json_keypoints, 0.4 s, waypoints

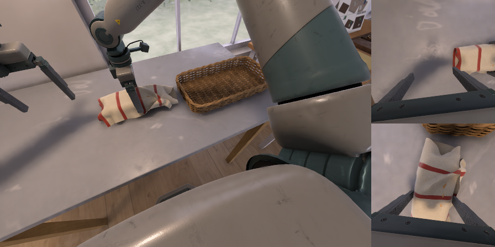R 578 1 38, 0 0 -100, -100 6 0, 128. L 581 270 131, 0 0 -100, 0 -100 0, 128. Base. Camera 122 -27 453, 51 -22 -83, -40 -92 0
{"right": {"points": [578.6, 1.6, 158.2, 651.7, -3.1, 37.9, 504.4, 5.4, 38.6]}, "left": {"points": [581.2, 269.6, 250.6, 580.9, 195.6, 130.6, 581.2, 343.6, 130.6]}, "base": [0.0, 0.0, 0.000]}

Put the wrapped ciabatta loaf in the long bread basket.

{"right": {"points": [577.2, 1.5, 143.7, 650.5, -3.0, 23.5, 503.2, 5.5, 23.9]}, "left": {"points": [580.7, 269.7, 251.0, 580.5, 195.8, 130.9, 580.7, 343.8, 131.0]}}
